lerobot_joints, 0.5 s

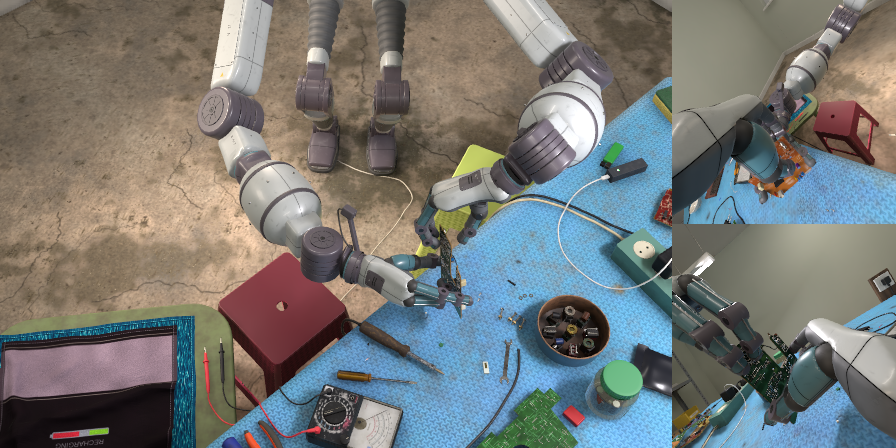R joints 102 9 -51 58 128 -34 -13, 978 215 106, -21 95 -23, 89 28 36, 69, tips 21 -5 154, 21 119 155, 8 49 133. L joints 118 36 -47 72 95 -88 -58, 922 204 175, 19 -4 -98, -5 100 -5, 31, tips 22 -32 153, 30 -84 155, 5 -84 154. Torso joints 169. Camera 1746 44 1397, -56 -3 -83, -6 100 0
{"right_j1.pos": 102.2, "right_j2.pos": 9.2, "right_j3.pos": -51.0, "right_j4.pos": 58.1, "right_j5.pos": 127.9, "right_j6.pos": -33.9, "right_j7.pos": -12.8, "right_grip.pos": 58, "right_thumb_x.pos": 20.7, "right_thumb_y.pos": -5.4, "right_thumb_z.pos": 153.7, "right_index_x.pos": 21.2, "right_index_y.pos": 119.3, "right_index_z.pos": 155.0, "right_middle_x.pos": 7.6, "right_middle_y.pos": 49.1, "right_middle_z.pos": 133.1, "left_j1.pos": 117.7, "left_j2.pos": 36.1, "left_j3.pos": -46.7, "left_j4.pos": 72.5, "left_j5.pos": 95.3, "left_j6.pos": -88.4, "left_j7.pos": -57.7, "left_grip.pos": 26, "left_thumb_x.pos": 21.5, "left_thumb_y.pos": -32.1, "left_thumb_z.pos": 153.3, "left_index_x.pos": 29.6, "left_index_y.pos": -83.6, "left_index_z.pos": 154.6, "left_middle_x.pos": 5.3, "left_middle_y.pos": -83.9, "left_middle_z.pos": 153.9, "t1.pos": 168.6}

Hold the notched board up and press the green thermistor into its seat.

{"right_j1.pos": 102.3, "right_j2.pos": 9.2, "right_j3.pos": -51.0, "right_j4.pos": 58.1, "right_j5.pos": 127.9, "right_j6.pos": -33.8, "right_j7.pos": -12.8, "right_grip.pos": 45, "right_thumb_x.pos": 22.1, "right_thumb_y.pos": 28.0, "right_thumb_z.pos": 155.8, "right_index_x.pos": 23.3, "right_index_y.pos": 85.6, "right_index_z.pos": 156.9, "right_middle_x.pos": 7.5, "right_middle_y.pos": 48.8, "right_middle_z.pos": 132.4, "left_j1.pos": 118.2, "left_j2.pos": 36.1, "left_j3.pos": -46.4, "left_j4.pos": 72.6, "left_j5.pos": 95.5, "left_j6.pos": -88.8, "left_j7.pos": -57.3, "left_grip.pos": 26, "left_thumb_x.pos": 21.3, "left_thumb_y.pos": -31.6, "left_thumb_z.pos": 153.3, "left_index_x.pos": 30.3, "left_index_y.pos": -84.1, "left_index_z.pos": 154.6, "left_middle_x.pos": 5.3, "left_middle_y.pos": -83.5, "left_middle_z.pos": 153.7, "t1.pos": 168.6}
